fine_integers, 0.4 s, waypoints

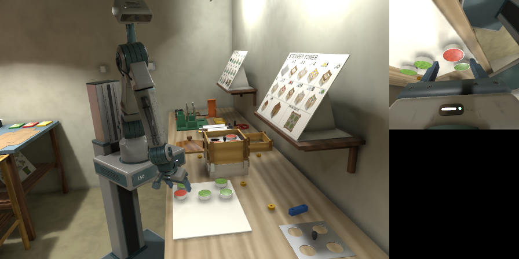R 339 2 61, -13 49 -86, -97 -26 0, 76. Base. Camera 1078 -683 615, -65 70 -29, 74 67 -6
33861,188,6093,-21893,16825,5924,7629,0,0,0

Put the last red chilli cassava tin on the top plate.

33856,198,3445,-21887,16832,5864,7629,2,11,0
